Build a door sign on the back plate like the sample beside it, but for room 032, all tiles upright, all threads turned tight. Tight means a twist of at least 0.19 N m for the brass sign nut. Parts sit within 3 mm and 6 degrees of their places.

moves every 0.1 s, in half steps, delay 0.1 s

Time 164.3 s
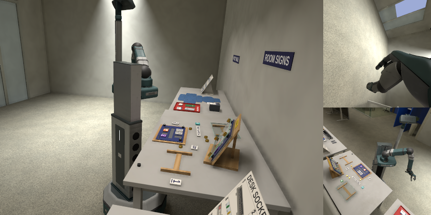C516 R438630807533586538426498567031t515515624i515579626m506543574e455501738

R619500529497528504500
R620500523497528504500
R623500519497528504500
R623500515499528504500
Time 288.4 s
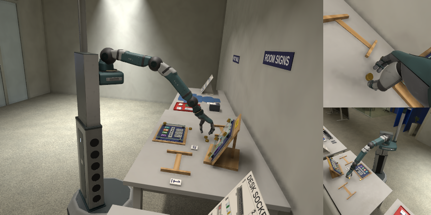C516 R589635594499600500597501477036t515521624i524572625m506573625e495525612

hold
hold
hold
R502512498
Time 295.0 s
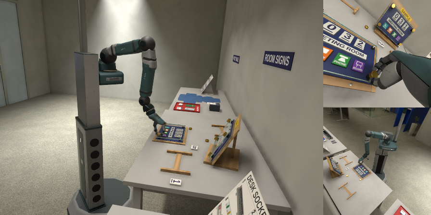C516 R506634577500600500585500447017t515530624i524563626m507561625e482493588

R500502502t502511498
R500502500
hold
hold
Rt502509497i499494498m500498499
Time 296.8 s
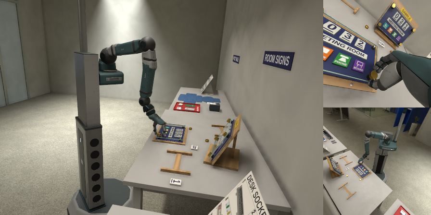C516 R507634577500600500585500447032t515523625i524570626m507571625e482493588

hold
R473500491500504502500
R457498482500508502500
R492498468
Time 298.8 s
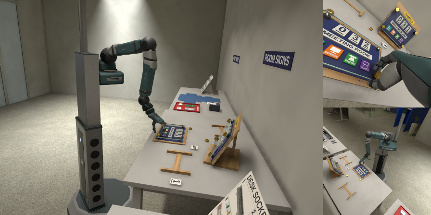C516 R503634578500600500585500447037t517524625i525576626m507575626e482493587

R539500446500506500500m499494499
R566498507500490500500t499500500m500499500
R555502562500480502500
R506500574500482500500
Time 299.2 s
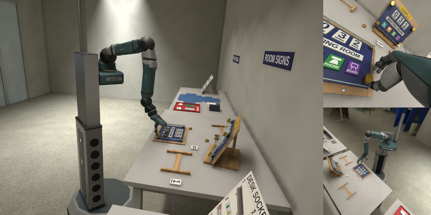C516 R511634578499600500587501450041t506514624i524570626m506570625e483493590

R458498551498494498500t512510500
R432500493500512500500t504505500
R443500438500522500500t501501500
R492502425502518500500t499500500
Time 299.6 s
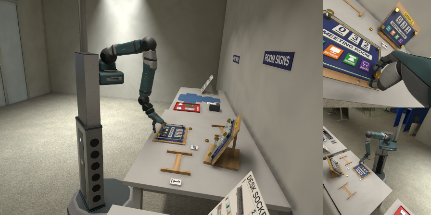C516 R503634579500600500585500447036t516524625i525576626m507575626e482493587

R539502446500506500500m499494499
R566500505500490500500m500498500
R555500562500480502500
R506500576500482500500m500501500
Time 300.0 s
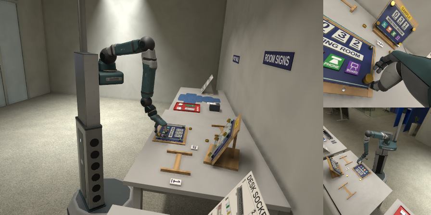C516 R511634577499600500587501450040t505514624i524570626m506570626e483493590

R457498553498494498500t512510500
R430500491500512500500t504505500
R443500436500522500500t501501500
R492502425502518500500t499500500m499493498
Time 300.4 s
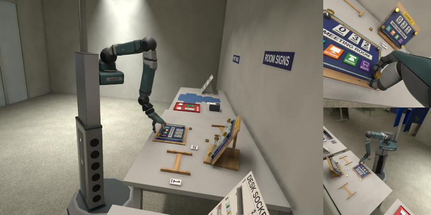C516 R503634578500600499585500447037t516524625i525576626m507575626e482493587

R539502446502506500500m499494499
R566498507500490500500m500498500
R556500560500480500500
R506500574500482500500m500501500
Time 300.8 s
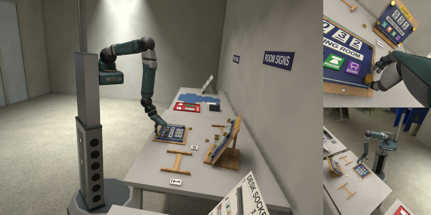C516 R511634578499600500587501450040t505514624i524570626m506570625e483493590

R457498553498494498500t512510500
R432500493500512500500
R443500438500522500500t501501500
R492502423502518500500t499500500m499493499
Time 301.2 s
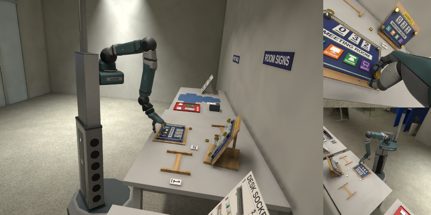C516 R503634579500600499585500447037t517524624i525576626m507575626e482493587

R539502444502506500500m500494499
R566500505500490500500m500498499
R555500562500478502500
R506500576500482500500m500501500
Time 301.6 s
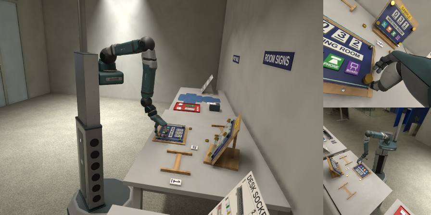C516 R511634577499600500587501450040t505514624i524570626m506569625e483493590

R457498553498496498500t513510500
R432500493500512498500t504505500
R443500438500522500500t501501500
R490502423502518502500t499500500m499494499
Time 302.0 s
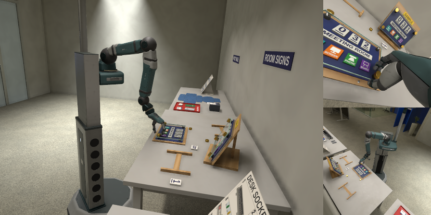C516 R503634579500600499585499447037t516524625i525576626m507575626e482493587

R539502446502506502500m499494499
R566498505500490500500m500498500
R555500562498480500500
R506500576498482500500m500501500
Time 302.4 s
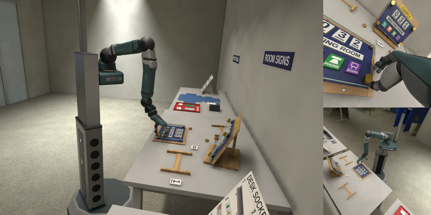C516 R511634577499600500587501450041t506514624i524570626m507570625e483493590

R459498553500494498500t512510500
R432500491500512500500t504505500
R443500436500522500500t500501500
R490502423502518500500m499494499
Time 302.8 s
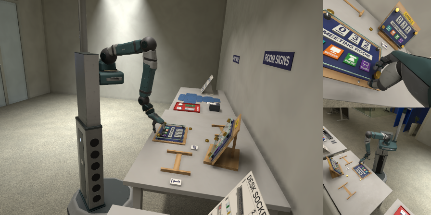C516 R503634578500600499585500447037t516524625i525576626m507575626e482493587

R539502446502506500500m499494499
R566500507500490500500m500498500
R555500562500478500500
R506498576500482500500m500501500
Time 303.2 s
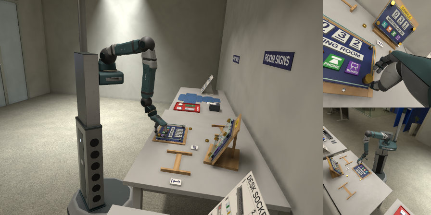C516 R511634578499600500587501450040t505514624i524570626m506570626e483493590

R457498553498494498500t512510500
R432500493500512500500
R443500436500522500500t501501500
R492502423502518500500t499500500m499493498
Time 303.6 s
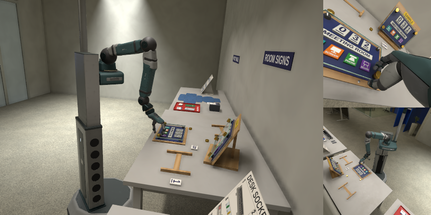C516 R503634579500600499585500447037t516524624i525576626m507575626e482493587

R539502446502506500500m499494498
R566500505500490500500m500498500
R556500560500480500500
R504500576500482500500m500501501
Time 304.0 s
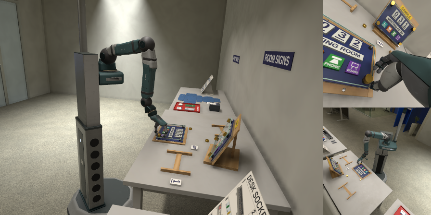C516 R511634577499600500587501450040t503515624i524570626m506570625e483493590

R457498553500494498500t514510501
R432500493500512500500t505506500
R443500436500522500500t501502500
R490502423502518500500t499500500m499494498
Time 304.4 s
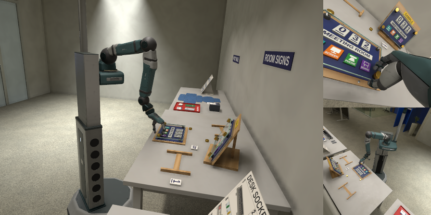C516 R503634579500600500585500447036t516524625i526575626m507576627e482493587

R539502444500506502500m500493498
R566500507500490500500m500498499
R556500558500480500500
R509500547500488500500
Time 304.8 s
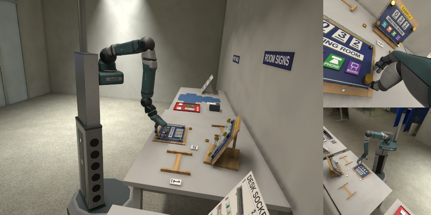C516 R511634577499600500587501450039t502515624i524570626m506570625e483493590

R472498509500504498500t516509500m500501500
R464500487t509509499
R481500490500504500500t502503500
R496500499t499500500
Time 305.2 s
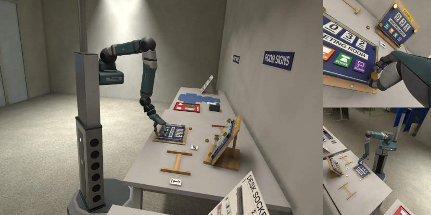C516 R507634578500600500586500448030t518525624i524570626m506570625e482493588

Rt497499500
R502496500t498497500i500502500m500502500
R519478496500498500500
R542464492500496500500
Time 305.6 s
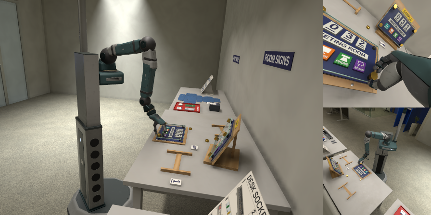C516 R508633578500600500586500449034t515522624i524572626m506572625e482492589

R575470490500494500500
R602486487500492500500
R616496488500490500500
R622500491500490500500
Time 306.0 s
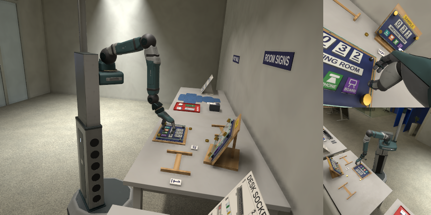C516 R527629575499600500589501454035t515522624i524572626m506572625e484490593

R621500497500490500500
R622498501500490498500
R619498505498490498500
R619500507498490498500
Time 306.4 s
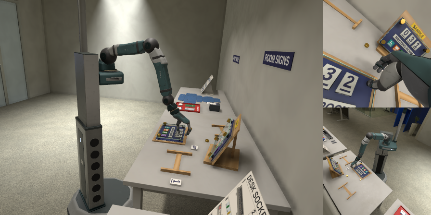C516 R551629575499600500592501460035t515522624i524572626m506572625e488497598

R620500511500490498500
R619500515500490498500
R619502519500490498500
R614510520500490498500
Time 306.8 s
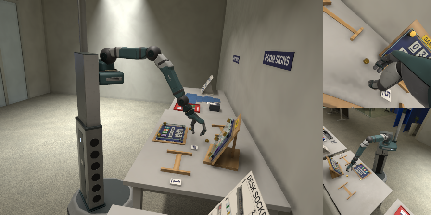C516 R576629577499600500594501467035t515522624i524572626m506572625e492511603

R584526518
R551542512500496498500
R521534506
hold
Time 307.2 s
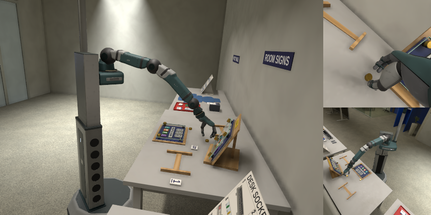C516 R588635580499600500595501470035t515522624i524572626m506572625e492530606

hold
hold
hold
R501514496
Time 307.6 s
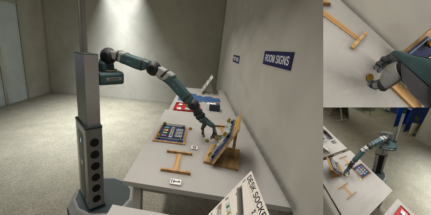C516 R588635580500600500595500470035t515522624i524572626m506572625e492530606

R499526494
R499534496
R500526498
R500516500
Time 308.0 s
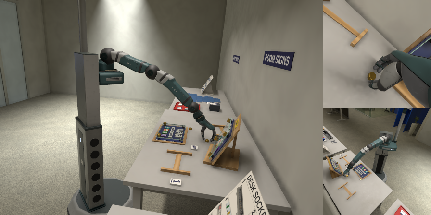C516 R588641579500600500595500470035t515522624i524572626m506572625e490539606

R500506500
hold
hold
R500500500500500500500t500505500i500494500m500496500
hold
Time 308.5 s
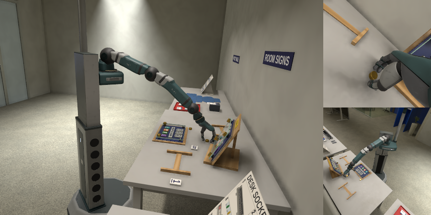C516 R588642579500600500595500470035t515522624i524572626m506572625e490540606

Rt500505500i500494500m500496500
Rt500504500i500494500m500496500
Rt500504500i500494500m500496500
Rt500504500i500493499m500496500
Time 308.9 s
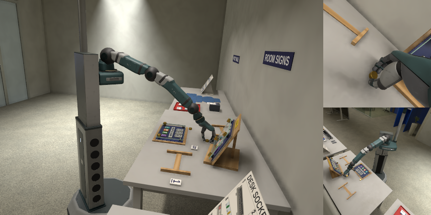C516 R588642579500600500595500470023t515528624i524565626m506567625e490540606

Rt500499500i500499499m500496500
Rm500496500
Rm500496500
Rm500495500
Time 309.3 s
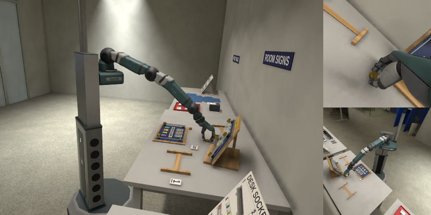C516 R588642579500600500595500470021t515527625i524564625m506562625e490540606

Rt500506499i499498500m500500499
Rt501511497i499496499m500499498
R491492496t500508498i500498499m500500499
R474476489500502500500i500497499m500498499
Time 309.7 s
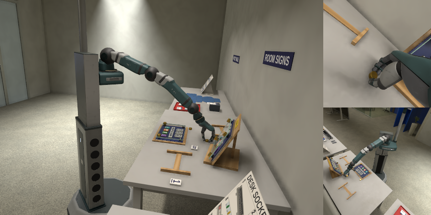C516 R588642579500600500595500470019t515529624i524563625m506562625e490538606

R445468479500506500500t500507499i499495499m500497499
R413470473500510500500m500496499
R392476471500510500500
R384480470500512500500t501509498
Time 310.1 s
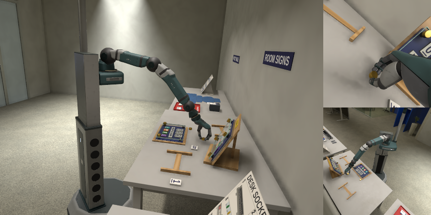C516 R575636575501600500594499465018t515529624i524563625m507562625e492515601

R383482473500512502500t501510497i499494498m499496498
R382482477502512502500t502511497
R392482481502512502500
R405484486500510502500m500496499
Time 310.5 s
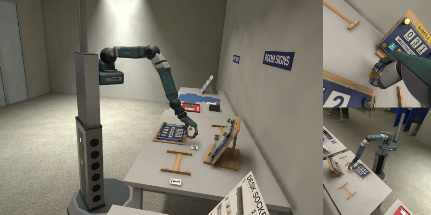C516 R552632570501600500591499457017t515529624i524563625m506561624e488499595

R433490489500506502500t501511497
R467496494
Rt501509498m500497499
Rt501507498i499495499m500498499
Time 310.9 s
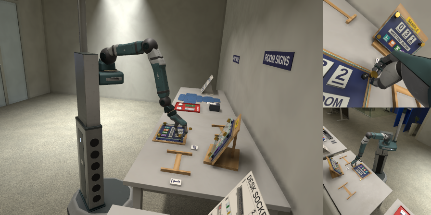C516 R541630568500600500589499454017t515530624i524563625m506561625e486495593

hold
R503502505
R508508514502498500500
R509512516
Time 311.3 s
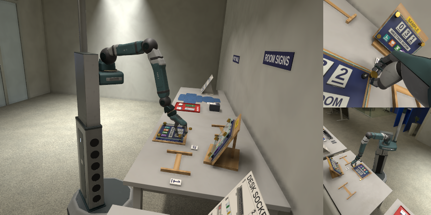C516 R541630569500600500589500454018t515529624i523563626m506561625e486496594

R508514512500498500500
R503512505500498500500
R500508502
R500504500
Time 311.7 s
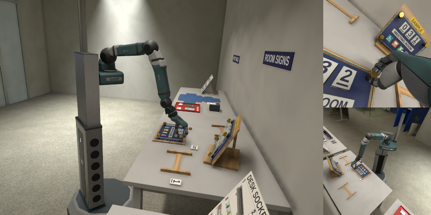C516 R542633571500600500590500456018t515529624i523563626m506561625e487498594

R502502498
hold
R502500500
R499500504
